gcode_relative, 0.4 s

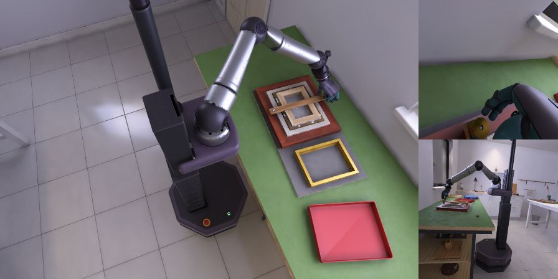R 675 67 914, -1 2 -100, 60 -80 -2, 37, tips 22 20 124, 23 72 125, 7 72 125, -10 41 66, -22 39 60. Base. Camera -84 -459 1989, 12 43 -90, 94 -35 -4

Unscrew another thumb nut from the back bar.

G91 G1 X0.5 Y-0.3 Z-0.3 A0.0 B-0.2 C-41.8 S35.9
M100 (thumb) -8.4 0.5 0.1
